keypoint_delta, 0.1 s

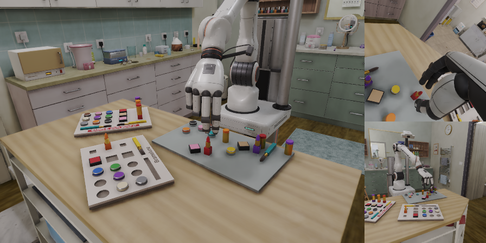R 84 310 678, -1 100 1, -26 0 -97, 38, tips 21 37 176, 34 96 178, 9 97 178, -14 57 94, -30 55 85. Base. Camera 421, -1 40 91, 100 3 0

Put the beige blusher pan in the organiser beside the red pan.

R548520507494499496510499502t500500500i500500500m500500500r500500500l500500500
